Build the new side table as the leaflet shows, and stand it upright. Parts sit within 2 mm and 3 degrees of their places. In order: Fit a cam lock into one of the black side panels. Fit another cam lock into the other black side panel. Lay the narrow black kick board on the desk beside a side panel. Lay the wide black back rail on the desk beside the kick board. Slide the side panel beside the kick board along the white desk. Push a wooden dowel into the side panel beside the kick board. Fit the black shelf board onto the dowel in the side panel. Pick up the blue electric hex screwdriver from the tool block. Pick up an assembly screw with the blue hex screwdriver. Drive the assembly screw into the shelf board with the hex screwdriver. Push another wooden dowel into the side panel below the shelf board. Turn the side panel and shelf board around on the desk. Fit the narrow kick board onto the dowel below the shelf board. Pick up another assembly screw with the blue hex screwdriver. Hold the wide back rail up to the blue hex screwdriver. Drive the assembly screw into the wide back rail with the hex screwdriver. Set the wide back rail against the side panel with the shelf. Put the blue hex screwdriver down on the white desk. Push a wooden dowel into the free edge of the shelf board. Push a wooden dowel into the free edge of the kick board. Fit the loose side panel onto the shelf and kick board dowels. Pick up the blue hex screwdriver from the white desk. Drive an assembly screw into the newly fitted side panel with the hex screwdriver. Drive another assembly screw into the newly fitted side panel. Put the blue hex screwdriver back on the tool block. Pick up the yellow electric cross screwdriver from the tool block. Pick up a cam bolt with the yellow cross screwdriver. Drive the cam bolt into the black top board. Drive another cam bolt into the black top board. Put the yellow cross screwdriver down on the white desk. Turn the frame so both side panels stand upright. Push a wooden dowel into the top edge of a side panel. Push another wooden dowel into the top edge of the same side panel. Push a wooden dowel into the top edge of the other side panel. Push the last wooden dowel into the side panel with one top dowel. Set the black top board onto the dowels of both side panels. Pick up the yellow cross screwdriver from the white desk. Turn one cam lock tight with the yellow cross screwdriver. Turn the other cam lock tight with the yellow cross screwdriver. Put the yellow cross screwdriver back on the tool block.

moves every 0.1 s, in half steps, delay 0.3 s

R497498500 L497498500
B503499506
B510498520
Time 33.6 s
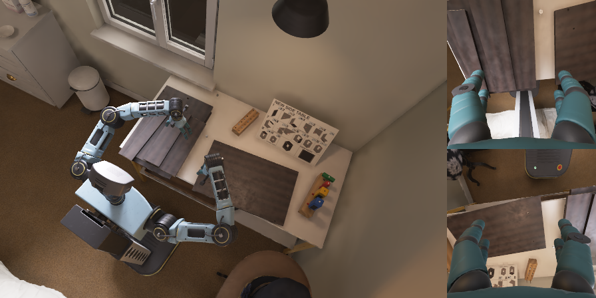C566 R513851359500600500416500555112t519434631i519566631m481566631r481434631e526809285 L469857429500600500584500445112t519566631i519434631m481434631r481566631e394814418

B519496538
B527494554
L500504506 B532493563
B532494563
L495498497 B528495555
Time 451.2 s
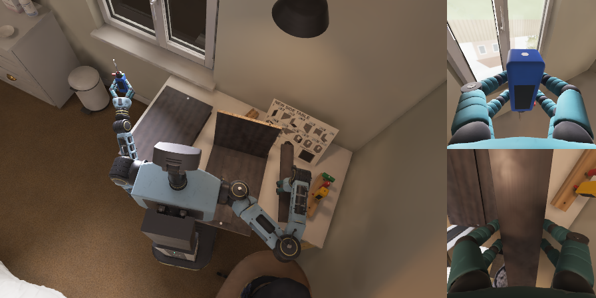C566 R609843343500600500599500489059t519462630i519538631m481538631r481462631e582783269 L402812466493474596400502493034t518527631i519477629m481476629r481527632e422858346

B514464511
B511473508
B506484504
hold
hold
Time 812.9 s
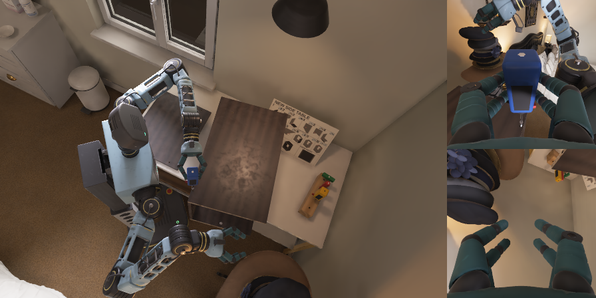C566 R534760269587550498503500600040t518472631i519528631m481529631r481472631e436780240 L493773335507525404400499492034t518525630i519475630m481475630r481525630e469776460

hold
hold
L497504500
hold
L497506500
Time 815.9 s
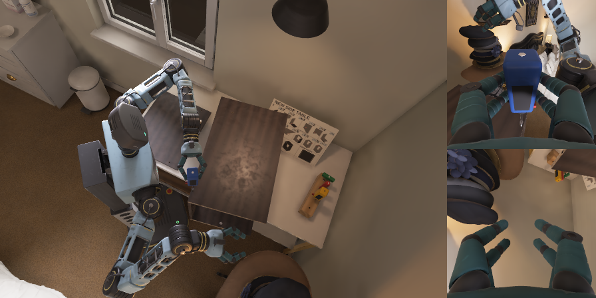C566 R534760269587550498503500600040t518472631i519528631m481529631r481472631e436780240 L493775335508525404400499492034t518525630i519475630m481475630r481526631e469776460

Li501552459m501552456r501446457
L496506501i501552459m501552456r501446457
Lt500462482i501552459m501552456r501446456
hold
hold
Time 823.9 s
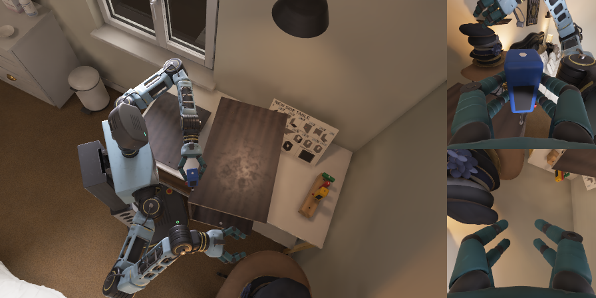C566 R534760269587550498503500600040t518472631i519528631m481529631r481472631e436780240 L493778335509525404400499491034t518526631i519475630m481476630r481527631e468777461

Li502552462m502551460r502446454
L496504501i502552462m502551460r502446454
Li502552462m502551460r502446454
Li502552462m502551460r501446454
L496506501i502552462m502551460r501446454
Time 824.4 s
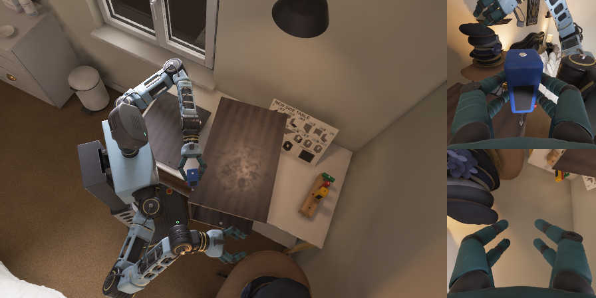C566 R534760269587550498503500600040t518472631i519528631m481529631r481472631e436780240 L493778335509525404400499491034t518526631i519475630m481476630r481527631e468777461

Li502552462m502551460r501446454
Li502552462m502551460r501446454
Li502552462m502551460r501446454
Li502552462m502551460r501446454
Li502552462m502551460r501446454
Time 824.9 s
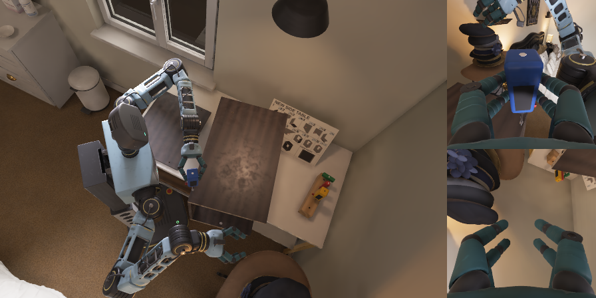C566 R534760269587550498503500600040t518472631i519528631m481529631r481472631e436780240 L493778335509525404400499491034t518526631i519475630m481476630r481527631e468777461

Li502552462m502551460r501446454
L496506501i502552462m502551460r501446453
Li502552462m502551460r501446453
Li502552462m502551460r501446453
Li502552462m502551460r501446453
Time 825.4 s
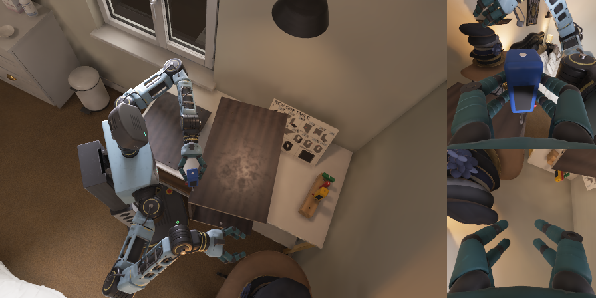C566 R534760269587550498503500600040t518472631i519528631m481529631r481472631e436780240 L493778335509525404400499491034t518526631i519475630m481476630r481527631e468777461

L497506500i502552462m502551460r501446453
Li502552462m502551460r501446453
Li502552462m502551460r501446453
Li502552462m502551460r501446453
Li502552462m502551460r501446453
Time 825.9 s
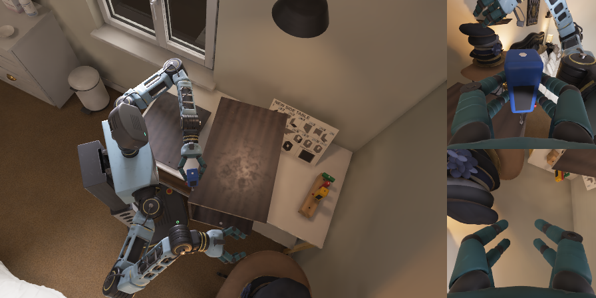C566 R534760269587550498503500600040t518472631i519528631m481529631r481472631e436780240 L493778335509525404400499491034t518526631i519475630m481476630r481527631e468777461

L496506501i502552462m502551460r501446453
Li502552462m502551460r501446453
Li502552462m502551460r501446453
Li502552462m502551460r501446453
L497506500i502552462m502551460r501446453
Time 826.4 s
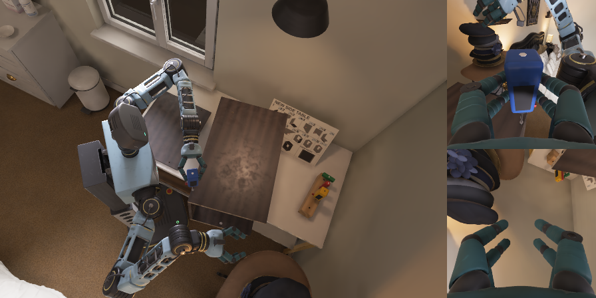C566 R534760269587550498503500600040t518472631i519528631m481529631r481472631e436780240 L493778335509525404400499491034t518526631i519475630m481476630r481527631e468777461

Li502552462m502551460r501446453
Li502552463m502551461r501446453
Li502552463m502551461r501446453
L496506501i502552463m502551461r501446453
Li502552463m502551461r501446453
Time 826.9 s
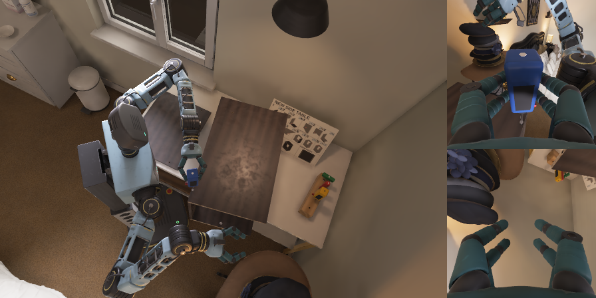C566 R534760269587550498503500600040t518472631i519528631m481529631r481472631e436780240 L493779335509525404400499491034t518526631i519475630m481476630r481527631e468777461

Li502552463m502551461r501446453
Li502552463m502551461r501446453
L497506500i502552463m502551461r501446453
Li502552463m502551461r501446453
Li502552463m502551461r501446453
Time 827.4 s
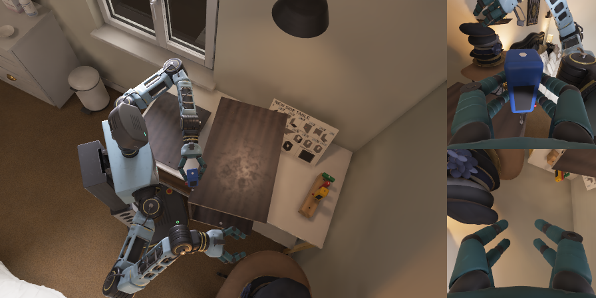C566 R534760269587550498503500600040t518472631i519528631m481529631r481472631e436780240 L493779335509525404400499491034t518526631i519475630m481476630r481527631e468777461

Li502552463m502551461r501446453
L496506501i502552462m502551461r501446452
Li502552462m502551461r501446452
Lt500461479i502552462m502551461r501446452
Li502552462m502551461r501446452
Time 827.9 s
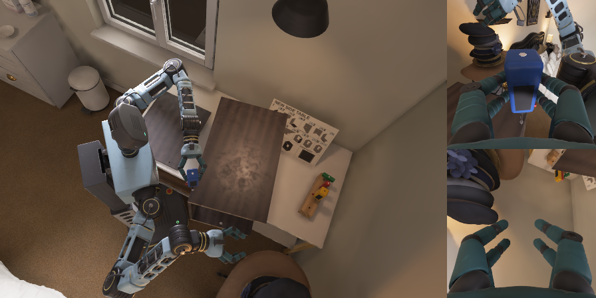C566 R534760269587550498503500600040t518472631i519528631m481529631r481472631e436780240 L493779335509525404400499491034t518526631i519475630m481476630r481527631e468777461

L496506498i502552462m502551461r501446452
Li502552462m502551461r501446452
Li502552462m502551461r501446452
L496506501i502552462m502551461r501446452
Li502552462m502551461r501446452
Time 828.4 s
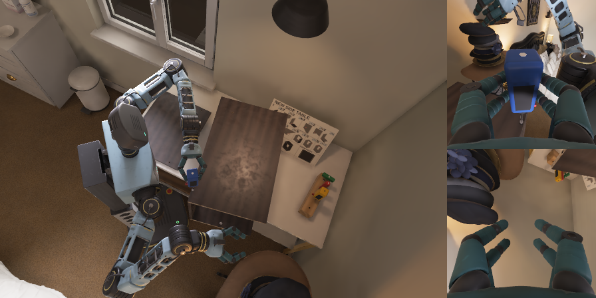C566 R534760269587550498503500600040t518472631i519528631m481529631r481472631e436780240 L493779335509525404400499491034t518526631i519475630m481476630r481527631e468777461

Li502552463m502551461r501446452
Li502552463m501551461r501446452
L497506500i502552463m501551461r501446452
Li502552463m501551461r501446452
Li502552463m501551461r501446452
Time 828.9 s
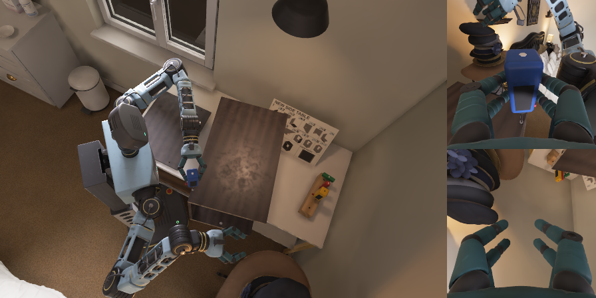C566 R534760269587550498503500600040t518472631i519528631m481529631r481472631e436780240 L493779335509525404400499490034t518526631i519475630m481476630r481527631e468777461

Li502552463m501551462r501446452
L494506500i502552463m501551462r501446452
Li502552463m501551462r501446452
Li502552463m501551462r501446452
L497506500i502552463m501551462r501446452
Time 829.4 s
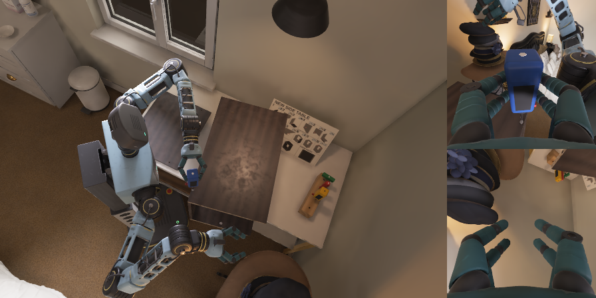C566 R534760269587550498503500600040t518472631i519528631m481529631r481472631e436780240 L493779335509525404400499490034t518526631i519475630m481476630r481527631e468777461

Li502552463m501551462r501446452
L497506500i502552463m501551462r501446452
Li502552463m501551462r501446452
Li502552463m501551462r501446452
L496506501i502552463m501551462r501446452
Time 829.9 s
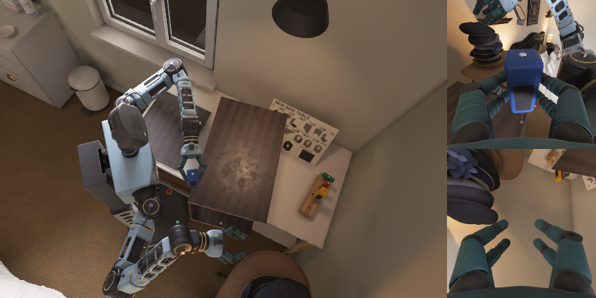C566 R534760269587550498503500600040t518472631i519528631m481529631r481472631e436780240 L493779335509525404400499490034t518526631i519475630m481476630r481527631e468777461

Li502552463m501551462r501446452
Li502552463m501551462r501446452
Li501552463m501551462r501446452
L496506498i501552463m501551462r501446452
Li501552463m501551462r501446452
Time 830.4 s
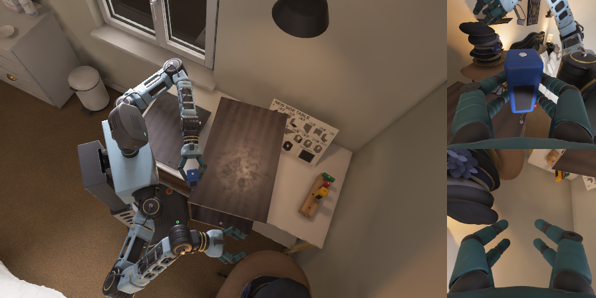C566 R534760269587550498503500600040t518472631i519528631m481529631r481472631e436780240 L493779335509525404400499490034t518526631i519475630m481476630r481527631e468777461

Li501552463m501551462r501446452
Li501552463m501551462r501446452
Li501552463m501551462r501446452
Li501552463m501551462r501446452
L496506501i501552464m501551463r501446452
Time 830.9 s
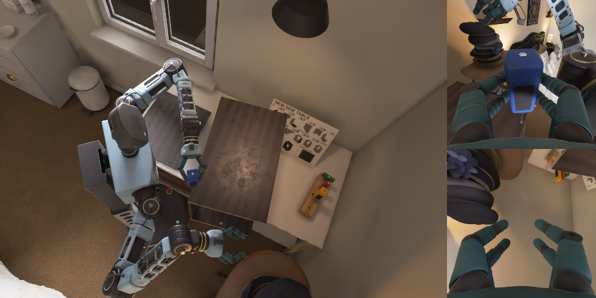C566 R534760269587550498503500600040t518472631i519528631m481529631r481472631e436780240 L493780335509525404400499490034t518526631i519475630m481476630r481527631e468777461

Li501552464m501551463r501446452
Li501552464m501551463r501446452
Li501552464m501551463r501446452
Li501552464m501551463r501446452
Li501552464m501551463r501446452
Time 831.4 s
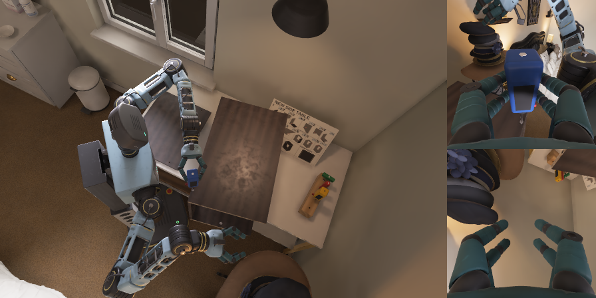C566 R534760269587550498503500600040t518472631i519528631m481529631r481472631e436780240 L493780335509525404400499490034t518526631i519475630m481476630r481527631e468777461

Li501552464m501551463r501446452
L494506500i501552464m501551463r501446452
Li501552464m501551463r501446452
Li501552464m501551463r501446452
Li501552464m501551463r501446452
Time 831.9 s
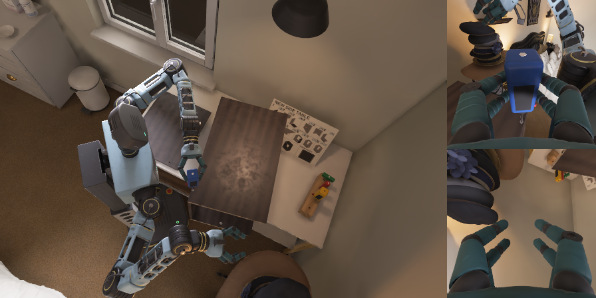C566 R534760269587550498503500600040t518472631i519528631m481529631r481472631e436780240 L493780335509525404400499490034t518526631i519475630m481476630r481527631e468777461

Li501552464m501551463r501446452
L496506498i501552464m501551463r501446452
Li501552464m501551463r501446452
Li501552464m501551463r501446452
Li501552464m501551463r501446451
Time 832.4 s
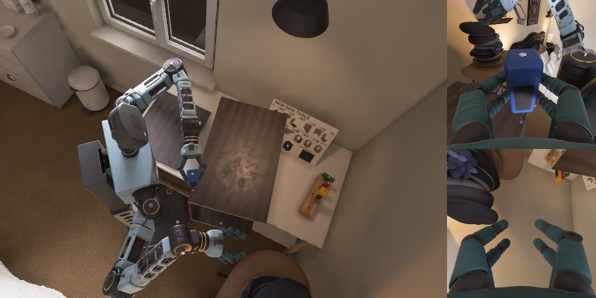C566 R534760269587550498503500600040t518472631i519528631m481529631r481472631e436780240 L493780335509525404400499490034t518526631i519475630m481476630r481527631e468777461

L496506501i501552464m501551463r501446451
Li501552464m501551463r501446451
Li501552464m501551463r501446451
Li501552464m501551463r501446451
L496506498i501552464m501551463r501446451
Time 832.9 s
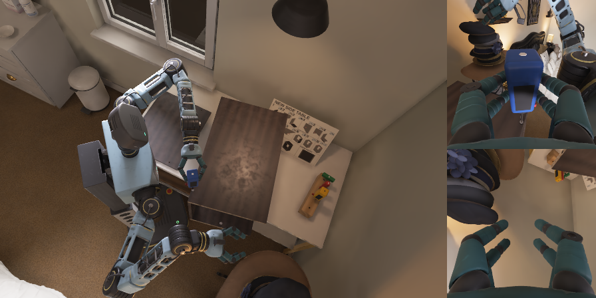C566 R534760269587550498503500600040t518472631i519528631m481529631r481472631e436780240 L493780335509525404400499490034t518526631i519475630m481476630r481527631e468777461

Li501552464m501551463r501446451
Li501552464m501551463r501446451
Li501552464m501551463r501446451
Li501552464m501551463r501446451
L494506500i501552464m501551463r501446451
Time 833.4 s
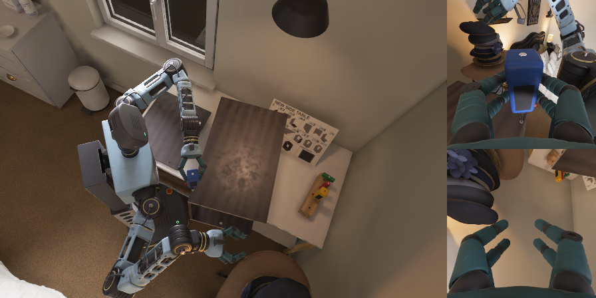C566 R534760269587550498503500600040t518472631i519528631m481529631r481472631e436780240 L493780335509525404401499490034t518526631i519475630m481476630r481527631e468777461

Li501552464m501551463r501446451
Li501552464m501551463r501446451
Li501552464m501551463r501446451
Li501552464m501551463r501446451
Li501552464m501551463r501446451
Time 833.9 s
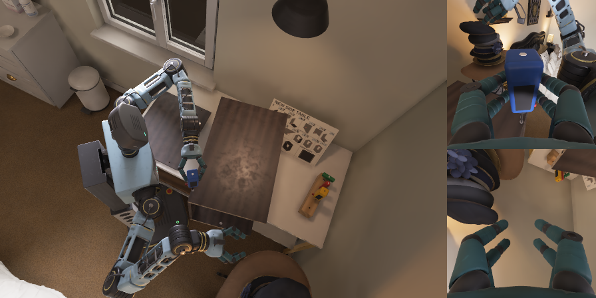C566 R534760269587550498503500600040t518472631i519528631m481529631r481472631e436780240 L493780335509525404401499490034t518526631i519475630m481476630r481527631e468777461

Li501552464m501551463r501446451
Li501552464m501551463r501446451
Li501552464m501551463r501446451
Li501552464m501551463r501446451
L496506501t500460478i501552464m501551463r501446451
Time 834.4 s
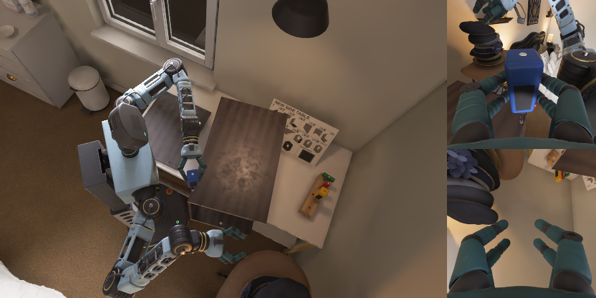C566 R534760269587550498503500600040t518472631i519528631m481529631r481472631e436780240 L493780335509525404401499490034t518526631i519475630m481476630r481527631e468777461

Li501552464m501551463r501446451
Li501552464m501551463r501446451
L496506498i501552464m501551463r501446451
Li501552464m501551464r501446451
L496506498i501552464m501551464r501446451
